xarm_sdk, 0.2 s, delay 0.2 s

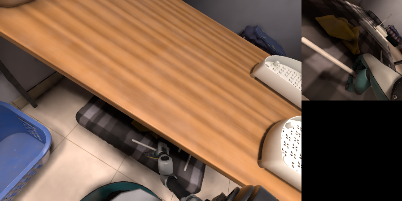R 279 -417 115, 0 0 -100, 63 -78 0, 15, tips 17 26 107, 17 68 107, 6 43 74, -10 40 66, -21 39 60. Base. Head -36 35. Camera 298 -55 1022, 29 -49 -82, -51 -81 29
arm.set_servo_cartesian([278.9, -417.1, 114.7, -179.9, -0.1, 38.7])
arm.set_gripper_position(132)
arm.move_thumb(17.2, 25.7, 106.6)
arm.move_index(17.2, 67.8, 107.3)
arm.move_middle(6.5, 43.3, 74.3)
arm.move_ring(-9.7, 40.4, 66.0)
arm.move_little(-21.1, 39.3, 59.8)
base.move(0.0, 0.0, 0.0)
head.move(-36.4, 34.6)

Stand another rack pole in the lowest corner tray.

arm.set_servo_cartesian([278.7, -417.0, 111.6, -179.9, -0.1, 38.7])
arm.set_gripper_position(134)
arm.move_thumb(17.2, 26.2, 106.8)
arm.move_index(16.8, 67.9, 107.3)
arm.move_middle(6.5, 43.3, 74.4)
arm.move_ring(-9.7, 40.2, 66.5)
arm.move_little(-20.6, 39.3, 59.2)
